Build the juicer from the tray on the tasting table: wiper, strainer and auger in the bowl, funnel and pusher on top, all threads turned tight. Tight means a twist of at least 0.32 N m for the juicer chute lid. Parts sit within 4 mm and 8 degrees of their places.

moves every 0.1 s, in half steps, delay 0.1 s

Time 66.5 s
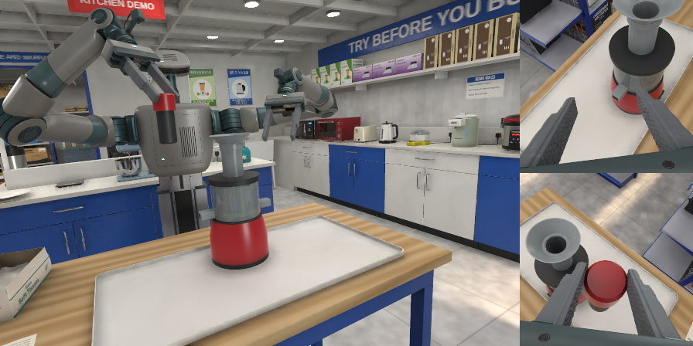C511 R444485433559574469454500411052e343490440 L509518476477571433405500532078e568492591

R620454539500494497500
R623462539500494497500
R611488538498494499500
R593526532498494499500
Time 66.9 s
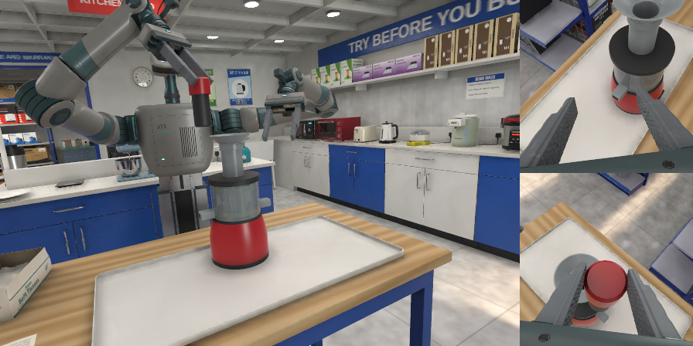C511 R466476440561574472457500410052e363481442 L509518476477571433405500532078e568492591

R563554522
R530562510
R506546505
hold
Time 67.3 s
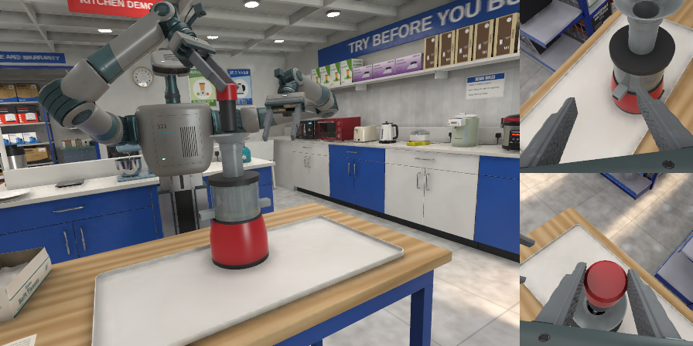C511 R480483444561574472460499409052e373483444 L510518476477571433405500532078e568492591

hold
hold
hold
hold
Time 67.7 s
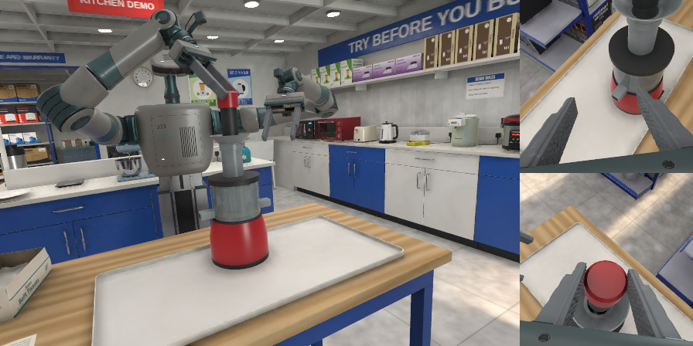C511 R480486444562574473460500408052e372486443 L509518476477571433405500532078e568492591

hold
hold
R494498501
R494498501
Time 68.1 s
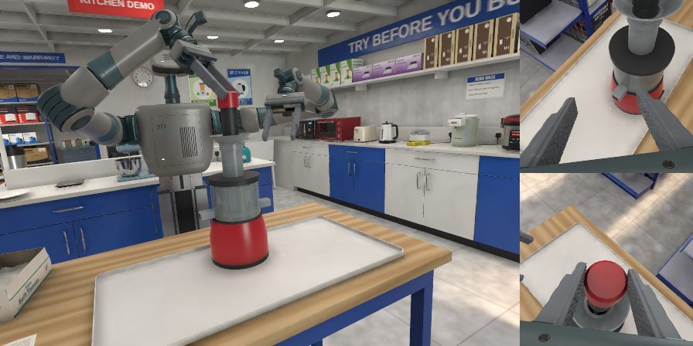C511 R480486444562574473460500408052e372486443 L509518476477571433405500532078e568492591

R494498501
hold
hold
R495504504
R495512504
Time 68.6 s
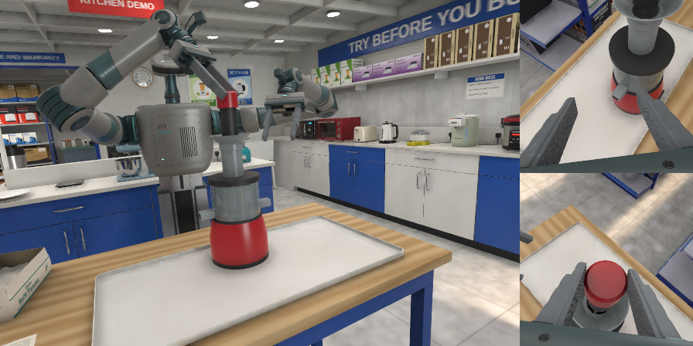C511 R479486444562574473460500408052e372486443 L509518476477571433405500532078e568492591

R495516504
R496516502
R496514502
R498514503
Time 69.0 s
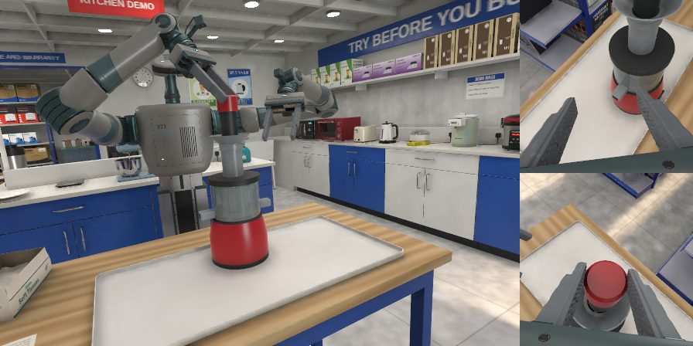C511 R479489444562574473460500408052e371488442 L509518476477571433405500532078e568492591

R496510502
R496504502
hold
hold
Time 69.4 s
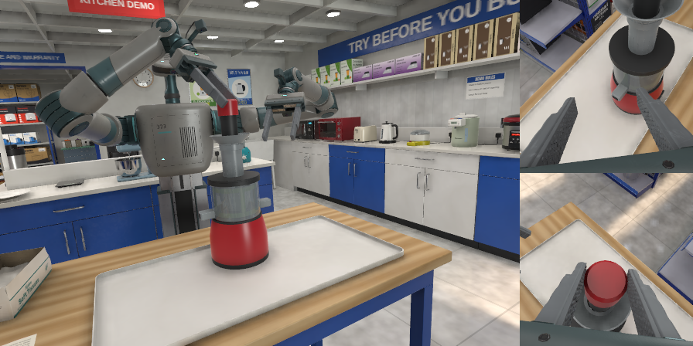C511 R479491444562574473460500408052e371489442 L509518476477571433405500532078e568492591

R496514502
R496532502
R496556502
R497568500
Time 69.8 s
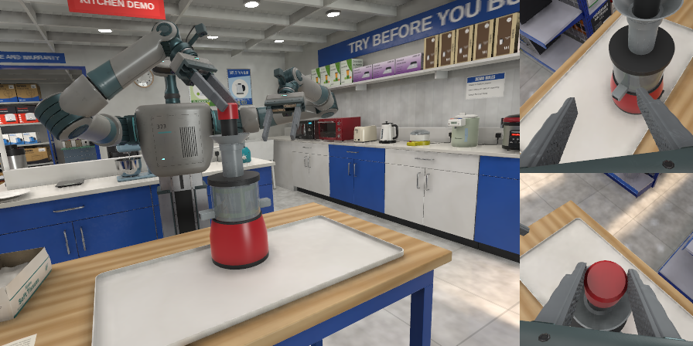C511 R479494444562574473460500408052e370491442 L509518476477571433405500532078e568492591

R496574502
R498566503
R498548503
R496528502
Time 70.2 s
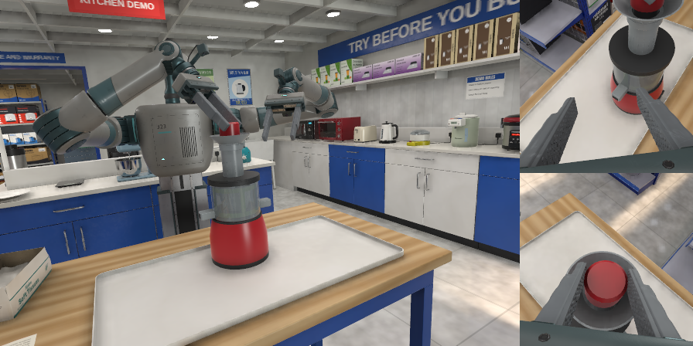C511 R479507444562574473460500408052e368500441 L509518476477571433405500532078e568492591

R496510502
R496502502500500500512
hold
hold
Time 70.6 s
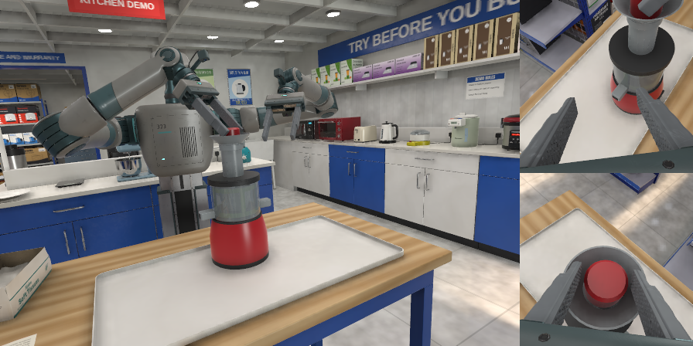C511 R479510445562574473460500408064e368502440 L509518476477571433405500532078e568492591

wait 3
R496494502
R489476504
R480456510500500500512
R459438519
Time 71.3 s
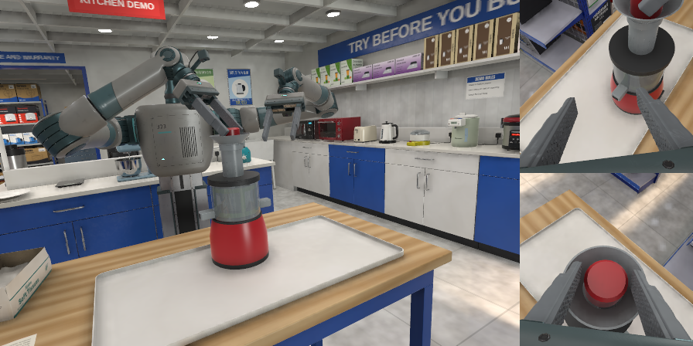C511 R479509445562574473460500408064e368502440 L509518476477571433405500532078e568492591

R435432531500500500523
R411436539
R397444545
R394456546e441482496
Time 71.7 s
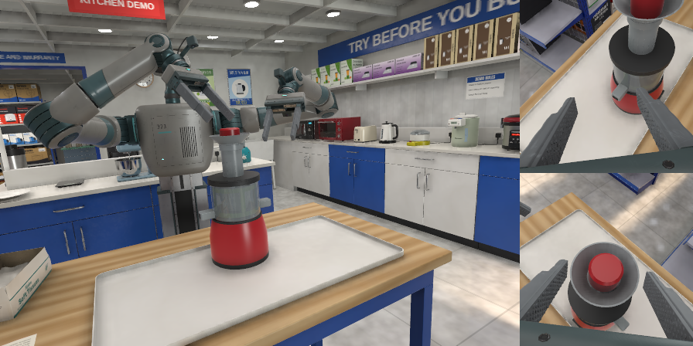C511 R472500448562574473460500408099e362495440 L509518476477571433405500532078e568492591

R403466543e447486498
R425476534
R448484524
R472492514 L499498502
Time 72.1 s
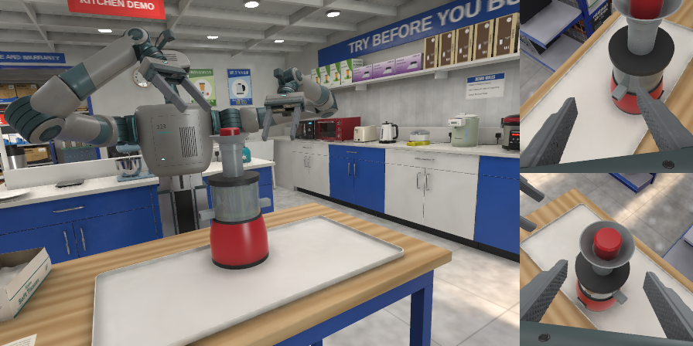C511 R453492456562573472460500408099e352491439 L509518476477571433405500532078e568492591

R487496508
hold
hold
hold
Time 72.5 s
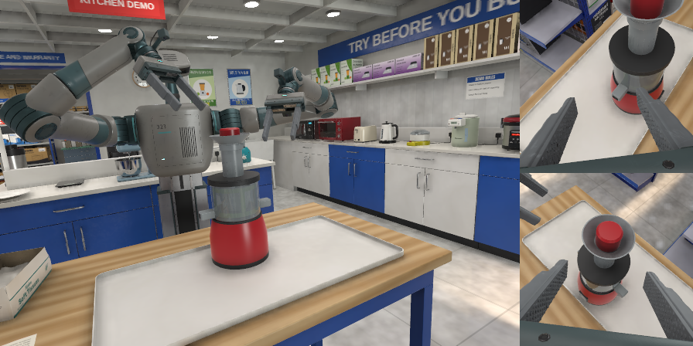C511 R450491457562574473460500408099e351490439 L509518476477571433405500532078e568492591

hold
hold
hold
hold
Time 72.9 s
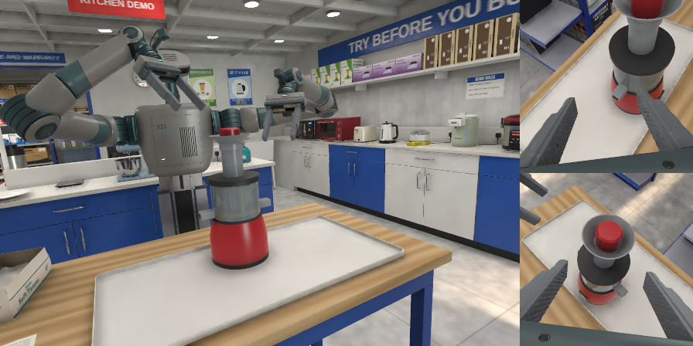C511 R450491457562574473460500408099e351490439 L509518476477571433405500532078e568492591

hold
hold
hold
hold
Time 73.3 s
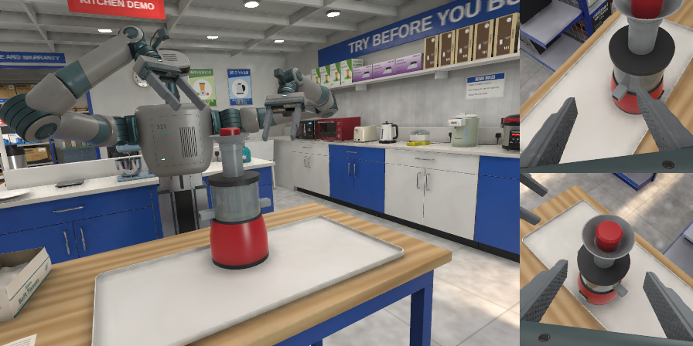C511 R450491457562574473460500408099e351490439 L509518476477571433405500532078e568492591

done
